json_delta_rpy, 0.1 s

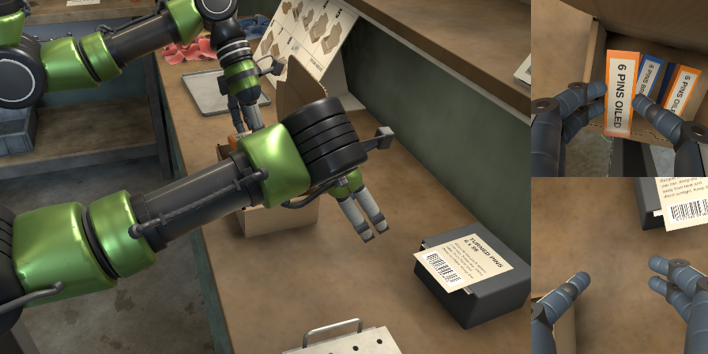R 524 -98 123, 50 6 -86, 0 -100 -7, 60, tips 0 -39 145, 12 37 146, -12 38 146. L 432 183 110, 13 6 -99, 13 -99 -4, 24, tips 0 21 144, 12 -21 146, -12 -20 147. Base. Camera 247 -534 554, 23 77 -60, 96 -29 0

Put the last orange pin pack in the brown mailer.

{"right": {"position": {"x": 0.1, "y": -0.3, "z": -0.1}, "grip": 0.48}, "left": {"position": {"x": 0.4, "y": -5.2, "z": -13.4}, "rotation": {"roll": 0.2, "pitch": 0.0, "yaw": -1.3}, "grip": 0.08}}
